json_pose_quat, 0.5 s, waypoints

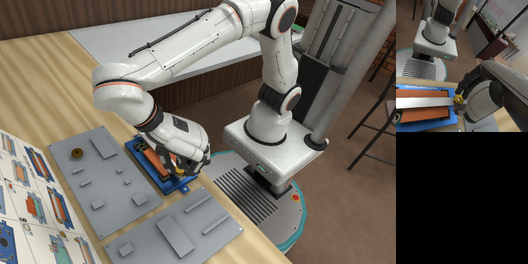R 526 53 71, -2 0 -100, -86 50 2, 20, tips 20 42 176, 33 84 178, 8 83 178, -15 61 79, -31 60 73. Base. Camera 837 395 616, -53 -52 -67, -77 63 12
{"arm": {"position": [0.526, 0.053, 0.071], "rotation": [0.007, 0.498, -0.867, -0.007], "gripper": 0.020, "thumb": [0.020, 0.042, 0.176], "index": [0.033, 0.084, 0.178], "middle": [0.008, 0.083, 0.178], "ring": [-0.015, 0.061, 0.079], "little": [-0.031, 0.060, 0.073]}, "base": [0.000, 0.000, 0.000]}

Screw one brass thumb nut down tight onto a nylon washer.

{"arm": {"position": [0.526, 0.054, 0.070], "rotation": [0.006, 0.569, -0.822, -0.010], "gripper": 0.022, "index": [0.033, 0.086, 0.178], "middle": [0.008, 0.085, 0.178], "ring": [-0.015, 0.062, 0.079]}}
